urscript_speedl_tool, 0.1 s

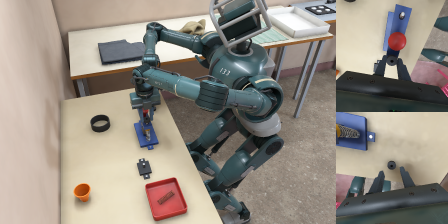R -85 825 1109, 1 100 1, -63 0 77, 43. L -96 751 883, 0 100 0, 96 0 26, 28. Base. Camera 1691, -1 63 77, 100 1 0

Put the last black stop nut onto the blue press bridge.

speedl(in_tool([0.000, 0.000, 0.000, 0.00, 0.00, 0.00]), a=5) # right
rq_move(154) # right
speedl(in_tool([0.000, 0.000, 0.000, 0.00, 0.00, 0.00]), a=5) # left
rq_move(208) # left
set_base([0.000, 0.000, 0.00])
